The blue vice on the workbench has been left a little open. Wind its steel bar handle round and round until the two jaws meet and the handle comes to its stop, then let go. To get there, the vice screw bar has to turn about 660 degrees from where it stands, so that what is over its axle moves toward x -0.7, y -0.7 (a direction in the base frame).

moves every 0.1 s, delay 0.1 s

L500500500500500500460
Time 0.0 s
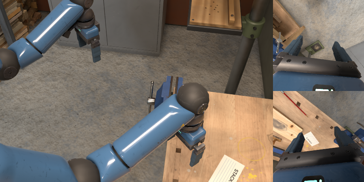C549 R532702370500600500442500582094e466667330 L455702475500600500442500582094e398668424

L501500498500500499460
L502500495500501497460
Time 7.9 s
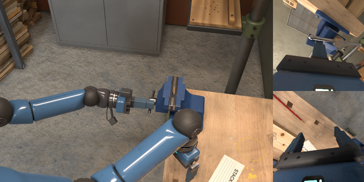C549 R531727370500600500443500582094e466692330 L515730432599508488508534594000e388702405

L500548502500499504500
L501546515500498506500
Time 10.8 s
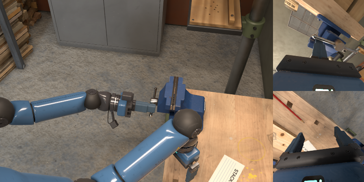C549 R531727370500600500442500582094e466692330 L516731430599508488509534594000e389702405

L499506497
L499507497
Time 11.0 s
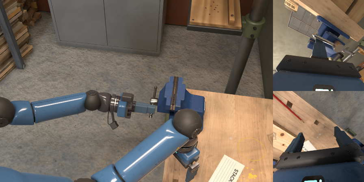C549 R531727370500600500442500582094e466692330 L516732430599508488509534594000e389702405

L499508497
R501500500 L499510496
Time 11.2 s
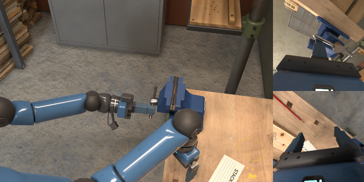C549 R531727370500600500442500582094e466692330 L516732430599508488509534594000e390702405

L499513496
R501501500 L501501500500500500500
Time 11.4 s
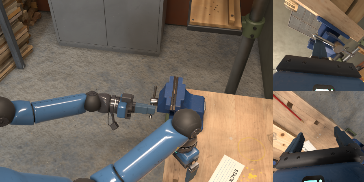C549 R531727370500600500442500582094e466692330 L516732430599507488509534594000e390701405

hold
hold
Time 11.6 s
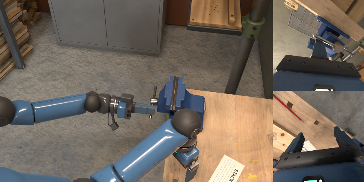C549 R531727370500600500442500582094e466692330 L516732430599506488509534594000e390702405

hold
hold
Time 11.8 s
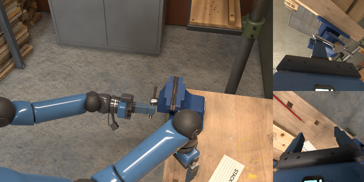C549 R531727370500600500443500582094e466692330 L516732430599506488509534594000e390702405

hold
R501500500 L498499500
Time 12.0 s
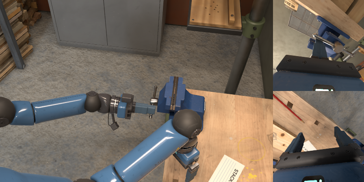C549 R531727370500600500443500582094e466692330 L516732430599506488509534594000e390702405

L494497502
L485496503
